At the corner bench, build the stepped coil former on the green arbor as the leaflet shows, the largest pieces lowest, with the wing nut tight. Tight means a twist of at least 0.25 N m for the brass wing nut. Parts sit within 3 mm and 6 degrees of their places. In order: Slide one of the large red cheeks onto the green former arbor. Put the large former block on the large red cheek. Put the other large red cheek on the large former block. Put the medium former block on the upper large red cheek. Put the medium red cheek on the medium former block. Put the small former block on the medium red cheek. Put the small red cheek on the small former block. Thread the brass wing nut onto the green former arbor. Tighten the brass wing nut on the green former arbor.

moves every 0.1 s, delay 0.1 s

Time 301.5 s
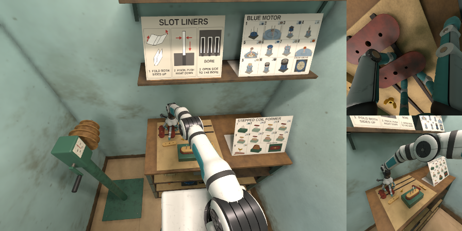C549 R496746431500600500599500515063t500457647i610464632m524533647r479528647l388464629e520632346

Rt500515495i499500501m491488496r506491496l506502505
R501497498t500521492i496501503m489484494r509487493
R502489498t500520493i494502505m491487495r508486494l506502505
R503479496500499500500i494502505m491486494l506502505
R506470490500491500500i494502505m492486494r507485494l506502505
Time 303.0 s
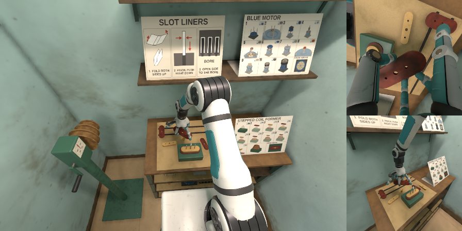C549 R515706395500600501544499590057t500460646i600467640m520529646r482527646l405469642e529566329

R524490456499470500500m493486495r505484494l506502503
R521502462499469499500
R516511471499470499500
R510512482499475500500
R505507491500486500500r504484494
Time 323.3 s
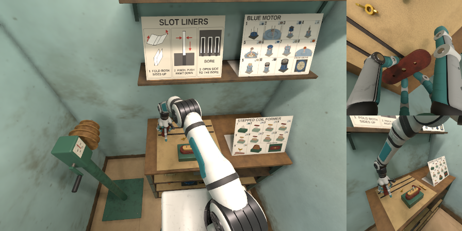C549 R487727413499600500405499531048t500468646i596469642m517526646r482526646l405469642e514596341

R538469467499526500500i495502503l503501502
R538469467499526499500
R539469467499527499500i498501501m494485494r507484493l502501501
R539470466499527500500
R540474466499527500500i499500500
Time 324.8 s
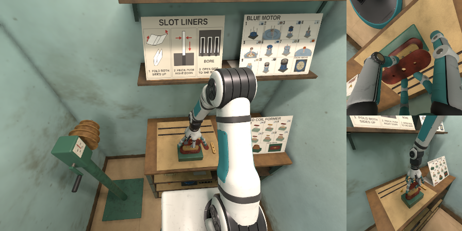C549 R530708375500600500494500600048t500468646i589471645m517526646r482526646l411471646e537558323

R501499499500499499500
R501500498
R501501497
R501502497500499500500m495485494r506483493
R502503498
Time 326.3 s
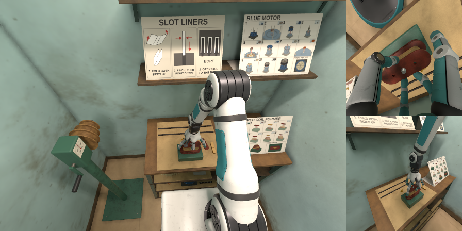C549 R530714374501600500492500600048t500468646i589471645m517526646r482526646l411471646e536562326

R501504499
R501504499
R501504499
R501504499
R501505499
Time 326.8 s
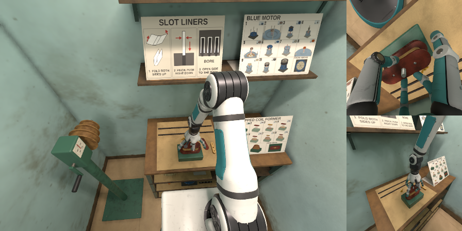C549 R530717375501600500492500600048t500468646i589471645m517526646r481525646l411471646e536563328

R501505499
R501504499
R501504499
R501504499
R501504499
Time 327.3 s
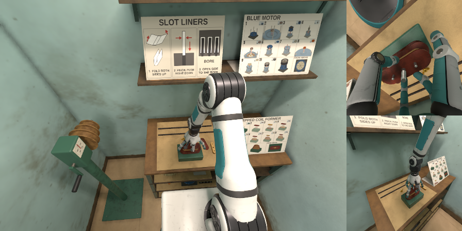C549 R530720374501600500492500600048t500468646i589471645m517526646r481525646l411471646e535566330

R501504499
R501504499
R501504499
R501503499
hold
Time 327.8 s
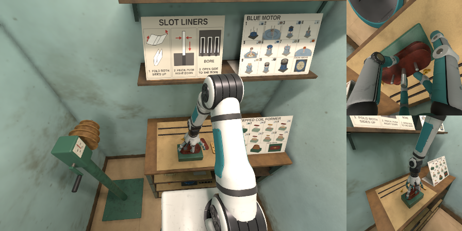C549 R530722374501600500492500600048t500468646i589471645m517526646r481525646l411471646e535567331

R501500499
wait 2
Rt500510496m498492497r502491497
R501499499t500501500m500499500r500499500
Rt500499500m500501500r500501500
R501498499m501501500r499501500
Rt500500499
R501496499t500500499m501500500r499500500
R501487499t500498500m502502500r498502500
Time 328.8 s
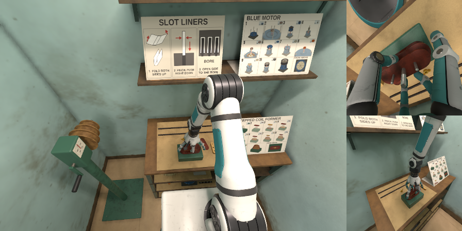C549 R530722374501600500492500600052t500465647i589471645m518528646r481527647l411471646e535567331

R502477499t500497500
R506465500500503500500t500498500i503499499m502502500r498502500l497499498
R513461501500507500500i513496493m502501500l487496492
R528473505500518500500i517494489l484495490
R541493507500528500500i515495489
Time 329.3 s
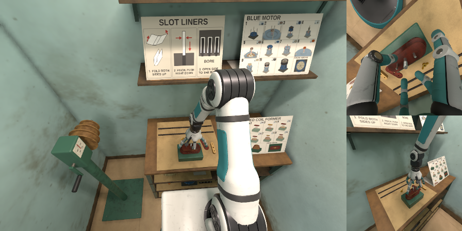C549 R534707375501600501500499600058t500463646i597469642m521530646r478530647l404469642e540557322

R547509508500534500500i511496491m501500500l489497492
R545519508500535500500i508497494l491497493
R541526506500534500500l493498494
R537530505500534500500i502499498
R534532505500534500500
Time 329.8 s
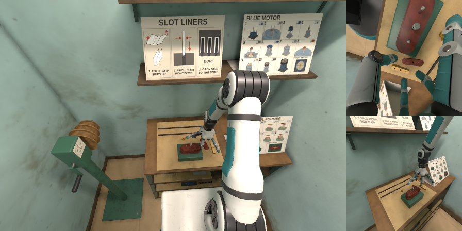C549 R557716379500600499558501581059t500463646i612463630m522530646r478530647l388464630e552566330

R533533505501534500500i502500498
R529529504501534499500l498499498
R525525503501534499500
R520519503501534500500
R515515502500531500500l496499496
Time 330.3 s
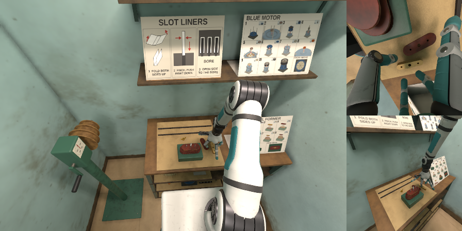C549 R572732382500600500595500530059t500463646i610464631m522530646r478530647l391464633e562579337

R508508501500520500500
hold
hold
hold
hold
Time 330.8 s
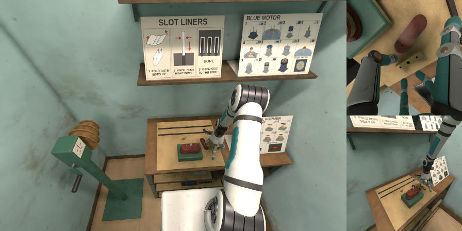C549 R575735383500600500600500506059t500463646i611464631m522530646r478530647l391465633e563581338

R503503501t500501500m499499500r501499500
R506506502t500504500i502499498m497497500r503496500
R507508502t500508500m495494500r505493500
R506509503t500510500m494492500r506492500
R505510502500499499500t500504500m498496500r503496500
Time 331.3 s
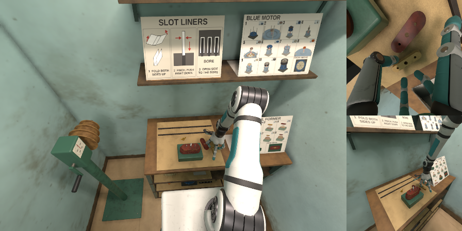C549 R577738384500600500600500506048t500468646i611464631m518526646r481525647l391465633e565584339

R503510501t500504500m498496500r503496500
R501510500t500502499m499498499r502498499l497499497
R500511499t500508497i499500500m496495498r505494497l499500499
R500511499t500501500i502499498m499499500r500499500l496499496
R500510499t500502499i502499498m499498499r502498499l497499497
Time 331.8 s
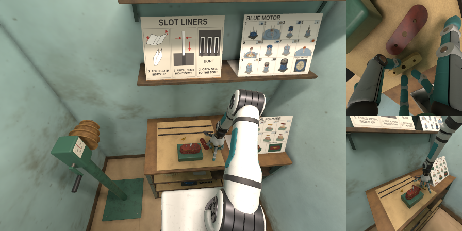C549 R578745384500600499600500507031t500477645i609464633m514520645r487519645l392465633e566590341

R500506499t500497502m501502501r498502501l496498496
Rt500500501m500499500r501499500
R500499499t500504499i499501501m497497499r503496499l499500499
Rt500499501i502500498m500501501r499501501l496499497
Rt500500501m501501501r499501501
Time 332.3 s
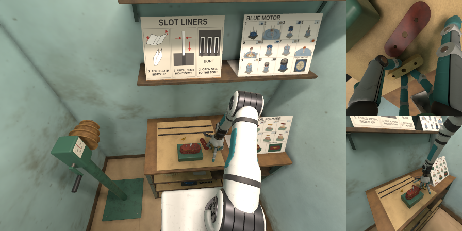C549 R578746384500600500600500507029t500477645i610465632m513519645r488517645l391465633e566592342

Rt500502501m499499501r501499501
Rt500504500m498497500r502497500
Rt500505500r503496500
Rt500505500m498496500r503496500
Rt500501500m498497500r501498500
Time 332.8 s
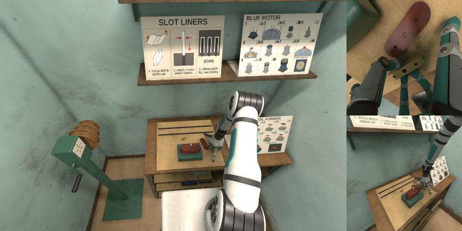C549 R578746384500600500600500507025t500480647i610465632m512517646r488516647l387463629e566592342

Rt500499500m498497501r499500500
Rt500505498m499498499r502496498
Rt500512494i500500499m496494496r506492495l505501504
Rt500517491i497501502m493490493r509488493l506502505
R500498499t500517490i495501504m493489492r508487492l506502505
R499490499t500516491i495501503l506502505
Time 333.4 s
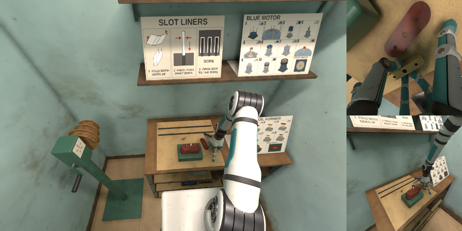C549 R578746384500600499600500507019t500482646i605466636m509515645r492515646l392465633e566592342

R498480499501498500500i497501502m497489495r503487494l506502505
R493471498501490500500m498490495r502487494l506502504
R485465496500480500500i501500499m499490495l506502504
R475463495499474500500m499489495r502487494l506502504
R468462493499471500500i503499498l507502504
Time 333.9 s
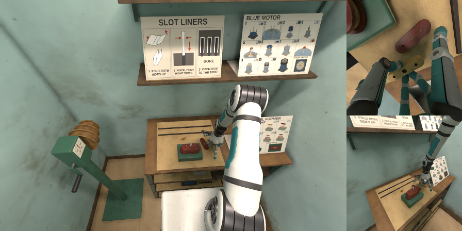C549 R572731383501600500595499532018t500482646i596469642m508515645r493514646l401468640e561578337

R465463492500469500500r501487494l507502504
R464463492500469501500m500489495r501486494l506502504
R464463492499469501500r500486494l505502503
R464463492499469500500
R462466492500469500500m501489496l501501500
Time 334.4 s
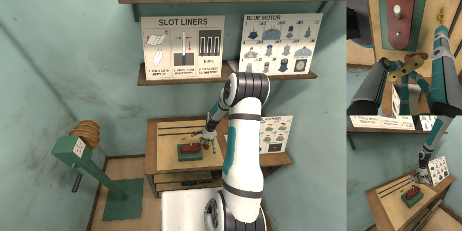C549 R553711379501600500562499579018t500482647i598468641m508514644r492514646l410471645e548562326

R460472491500469501500
R462483491499470501500t500517490r500486494l501500500
R465495492499470500500
R472503494500469500500
R480506495500471501500m501488495r499486493
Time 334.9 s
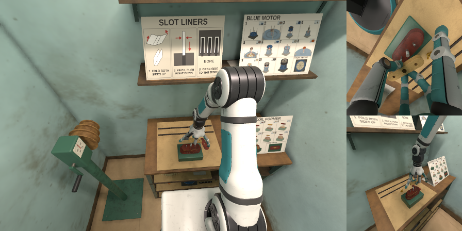C549 R533705376501600500508500600018t500482647i598468641m509514645r492513646l411471645e538556321

R490504497500483501500
R497501499500494501500
R501499499m502489496r498486495
hold
hold
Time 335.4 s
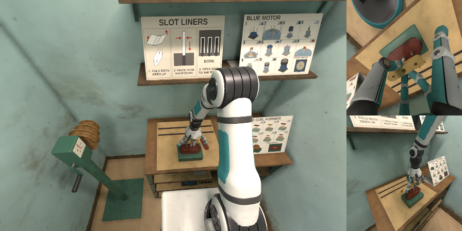C549 R530706375500600500492500600018t500481647i598468641m509514644r492513646l411471645e537557321

Rm503489496
R501500499
R501500498499500499500
R501501498497499499500t500518489m504489496r497486494
R501501498497499500500
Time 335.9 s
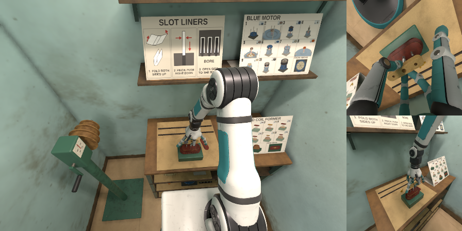C549 R530706375501600498492502600018t500481647i598468641m509513645r492513646l411471645e536557322

R502502498498499500500
R502503498t500519489m505489497r496486495
R501504499
R501504499
R501504499
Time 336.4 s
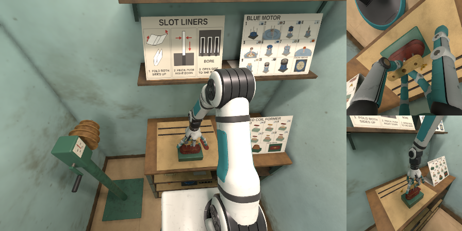C549 R531708374501600496491504600019t500481647i598468641m510513645r491513646l411471645e536559324

R501504499
R501505499
R501505499m505489497r495486495
R501504499
R501504499
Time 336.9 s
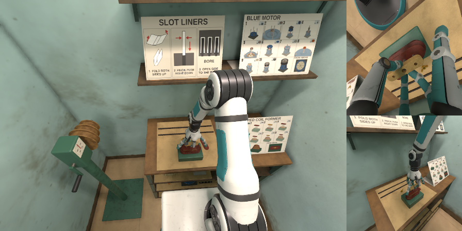C549 R531711374501600496491504600019t500481647i598468641m510513645r491513646l411471645e536561325

R501504499
R501504499
R501504499
R501505499
R501505499
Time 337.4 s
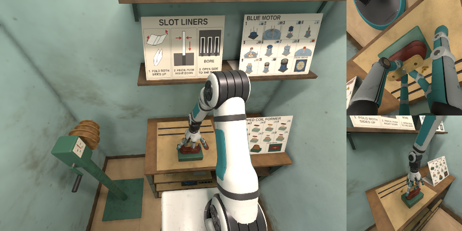C549 R531714374501600496491504600019t500481647i598468641m511513645r491513646l411471645e536562327

R501505499
R501504499
R501504499
R501504499
R501505499
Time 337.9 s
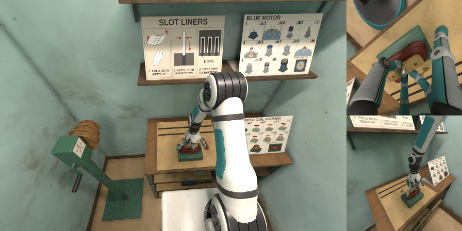C549 R531717374501600496491504600019t500481647i598468641m511513645r491513646l411471645e536564329

R501505499
R501504499
R501503499
hold
hold
Rt500515492i503499498m502494498r497492498l499500500
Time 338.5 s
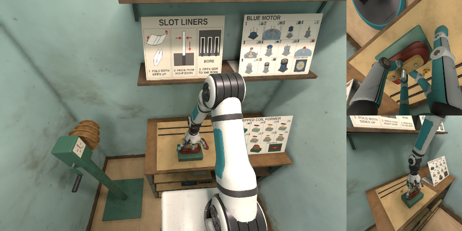C549 R531719375501600496491504600019t500481647i598468641m511513645r491513646l411471645e536566330

Rt500496502i504498497m514508505r486507505l493498496
Rt500468508i509497493m529534508r471534508l485495491
Rt500438503m534548504r464550503l482494488
Rt500440498i512496490m530547499r467551498
Rt500466495m516529495r481532494l490497492
Rt500483495m510517494r490517494l494498495
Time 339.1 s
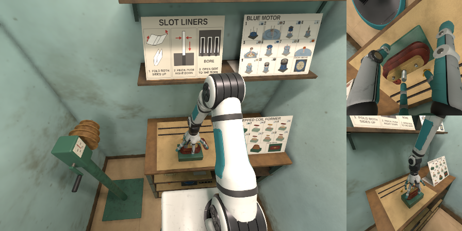C549 R531719374501600496491504600139t500421651i608465634m546560651r454562651l393465634e536566330

Rt500491497
hold
R501493499t500508499m499499499r501498499l499500499
R501483499t500513500m496495500r504495500
R504474501500501500500t500512499m494493500r505492500
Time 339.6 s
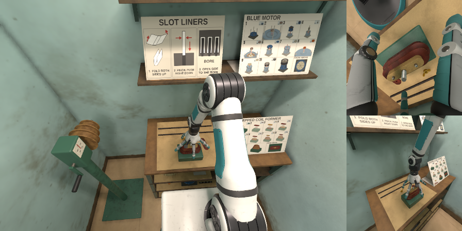C549 R531717374501600496491504600157t500415647i612463630m551570647r449571647l388463629e536564328

R510468505500504500500t500509499m494492500r506492500
R520473513500508500500t500506500m494492500r506492500
R531486520501512500500t500505500m494492500r506492500
R537498524501515500500t500504500m494491500r506491500
R539502525501517500500t500505500m494491500r506491500
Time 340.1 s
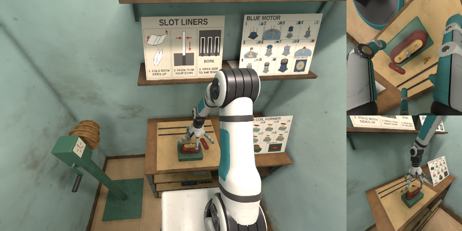C549 R541706381500600497505503600128t500428647i612463630m542558647r458558647l387464629e543560326

R538505525501517500500t500506500m494491500r506491500
R536512523501516500500t500507500m493491500r507491500
R531523519501516499500t500508500m493491500r507491500
R525532515501517499500t500508500m493491500r507491500
R518538512501517499500t500508500m493491500r507491500
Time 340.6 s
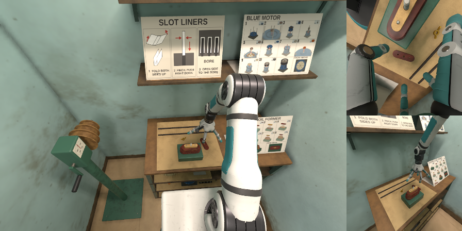C549 R557712393500600498532502595102t500437647i612463630m533545647r467546647l387464629e551569332

R513540509502516499500t500507500m493491497r507491497
R510538505502516499500t500508500m493490493r507490493
R508532504502516500500t500510500m493490489r507490490
R506522502501513500500t500511498m497496494r503495494
Rt500511494m498497494r502497494
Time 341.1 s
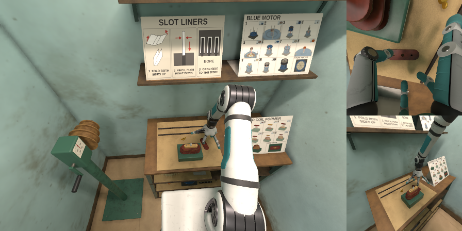C549 R564732397500600499560501580068t500450647i612463630m522530640r478531640l387464629e556585341

R500501499t500511490m499498496r502498496
Rt500507493
Rt500504495
Rt500503497
R500499500501502500500t500502500m499499500r501499500
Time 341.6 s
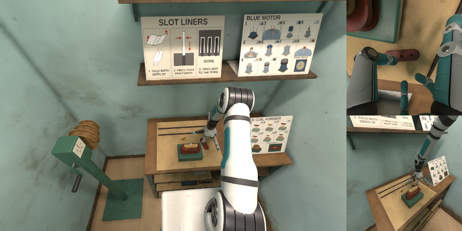C549 R565735398500600500564500577052t500465637i612463630m520527634r481527634l387464629e556587342

R498499499501513500500t500501501m500500501r500499501
R495498499500525500500t500499501m501501502r499501502
R494498499500530500500t500498500m502503503r498502502
R494499499500531500500t500498500r498502502
R495499498500531500500
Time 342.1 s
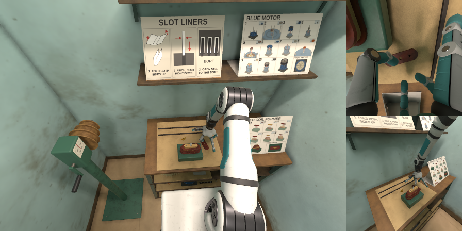C549 R563735398500600500587500549054t500465637i612463630m521528636r480528636l387464629e554587342

R496499498500529500500r499501501
R498499498500518500500
hold
R500499499
hold
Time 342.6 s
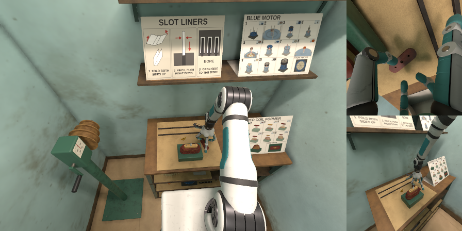C549 R561735397500600500598500518056t500464637i612463630m521529637r479529637l387464629e554586342

R501501500
R502510501
R504520502
R504526503
R504527502
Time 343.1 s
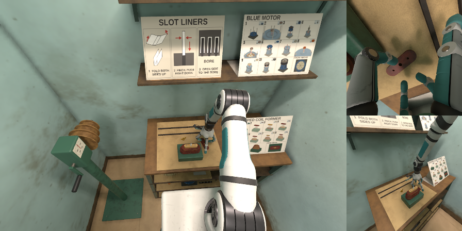C549 R562742399500600499598500518056t500464637i612463630m521529637r479529637l387464629e555593345

R502523500
R501518499
R500510499
hold
Rm500500501
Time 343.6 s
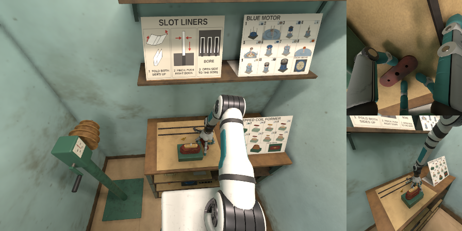C549 R563749399500600500598500518055t500465636i612463630m521529636r479529637l387464629e555600347

hold
Rt500501500m499498498r501499498
Rt500505497m497496496r503496496
hold
Rm497496498r503496498
Rm498497499r503497499
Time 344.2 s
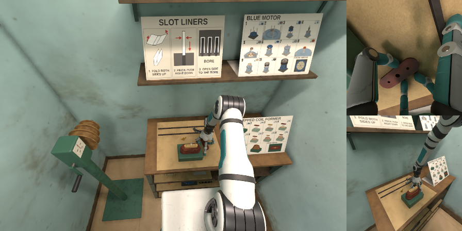C549 R563750399500600500598500518046t500470633i612463630m518525633r482525633l387464629e555600346

Rm497496500r503496500
Rt500502500m497496500r503496500
Rt500498501m497496500r500500499
Rm497496500r499501499
Rt500498500m497496500
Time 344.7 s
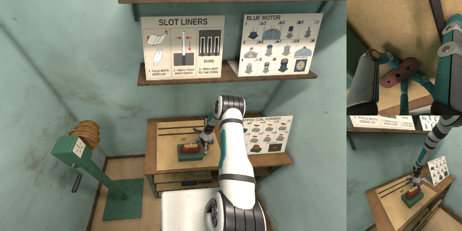C549 R563750399500600500598500518040t500469633i612463630m514520633r484523632l387464629e555600346

Rm500499500r500499500
Rt500504498i499500501m499498498r503496499l502501502
Rt500509496i496501503m497496496r505494497l505502505
Rt500510494i493502506m496494494r505493495l506502505
R501497499t500508495m496493495r504494496l506502505
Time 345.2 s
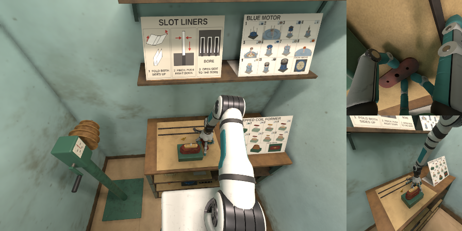C549 R563750399500600500598500518036t500470632i610464631m512520632r486521631l391465633e555600346

R501488498t500510495i494502505m496490495r504492497l506502505
R500477498500499500500i494502505r503493497l506502505
R496464497500495500500i494502505m497489495r502493497l506502504
R491454494500490500500i494502505m498489494l506502504
R481451487500480500500i494502504r501493496l507502504
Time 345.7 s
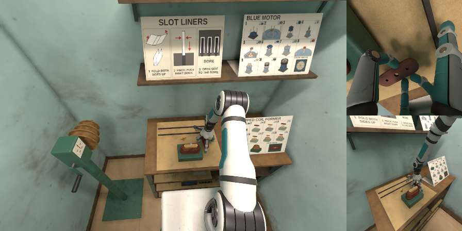C549 R561736398500600500597499525035t500470633i603466638m511519633r487520632l400468640e553588342

R472453481500470500500i497501502l507502504
R467455477499466500500
R465456476499466500500i497501502m499489493l505501503
R464457476499466501500l504501502
R463461476499465501500
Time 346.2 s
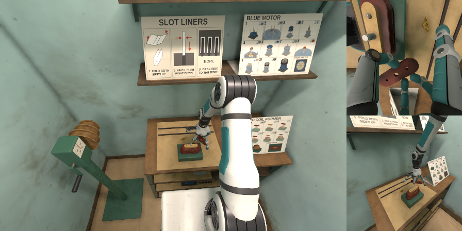C549 R544712387500600501566499575035t500470633i597468641m511519633r487520631l408470644e543565329

R463474475499465500500m500488494r500493497
R464490476499466500500
R472504481499466500500
R482512487500468501500
R492510493500480501500t500511493m500489494r499493497l501500500
